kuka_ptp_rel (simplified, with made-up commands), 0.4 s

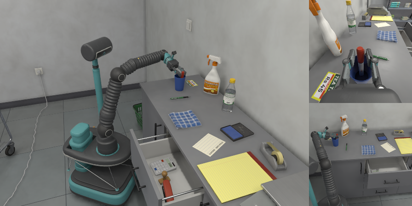R joints -56 14 73 -75 93 -92, 533 295 992, 77 -58 -27, -60 -80 0, 31. Torso joints 141. Camera 858 -1201 1675, -28 81 -52, 94 33 0

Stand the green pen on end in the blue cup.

PTP_REL {A1 -0.57, A2 0.44, A3 -2.01, A4 -0.02, A5 1.26, A6 -0.56}
GRIP(35.0)
